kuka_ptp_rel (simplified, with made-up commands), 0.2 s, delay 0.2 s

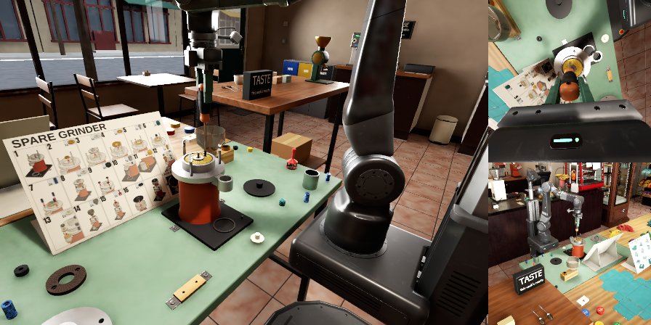R joints -26 17 79 0 85 133, 475 126 365, -1 -1 -100, -95 30 0, 31. Torso joints 408. Base. Camera -53 606 515, 56 -71 -43, -77 -64 5

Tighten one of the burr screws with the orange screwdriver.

PTP_REL {A1 -0.03, A2 -0.11, A3 0.14, A4 0.01, A5 -0.18, A6 7.81}
GRIP(21.6)
